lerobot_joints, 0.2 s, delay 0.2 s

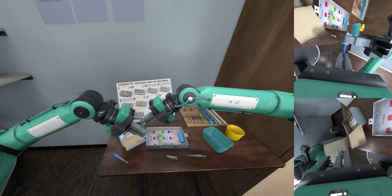R joints 104 45 -92 123 -65 43 -106, 459 -3 991, 2 77 -64, -1 -64 -77, 6. L joints 75 41 -56 132 98 -65 -91, 402 5 993, 0 -77 -64, 0 -64 77, 6. Torso joints 479. Base. Camera 145 -4 1295, 86 -3 -50, -4 -100 0
{"right_j1.pos": 104.5, "right_j2.pos": 45.2, "right_j3.pos": -91.8, "right_j4.pos": 123.4, "right_j5.pos": -65.1, "right_j6.pos": 42.6, "right_j7.pos": -105.8, "right_grip.pos": 6, "left_j1.pos": 75.1, "left_j2.pos": 40.8, "left_j3.pos": -56.4, "left_j4.pos": 132.2, "left_j5.pos": 97.6, "left_j6.pos": -64.8, "left_j7.pos": -90.6, "left_grip.pos": 5, "t1.pos": 479.0, "forward.pos": 0.0, "left.pos": 0.0, "turn_left.pos": 0.0}

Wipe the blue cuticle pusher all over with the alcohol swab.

{"right_j1.pos": 105.2, "right_j2.pos": 45.8, "right_j3.pos": -91.9, "right_j4.pos": 126.6, "right_j5.pos": -66.5, "right_j6.pos": 41.7, "right_j7.pos": -103.1, "right_grip.pos": 6, "left_j1.pos": 75.1, "left_j2.pos": 40.8, "left_j3.pos": -56.4, "left_j4.pos": 131.9, "left_j5.pos": 97.4, "left_j6.pos": -64.7, "left_j7.pos": -90.6, "left_grip.pos": 0, "t1.pos": 478.9, "forward.pos": 0.0, "left.pos": 0.0, "turn_left.pos": 0.0}
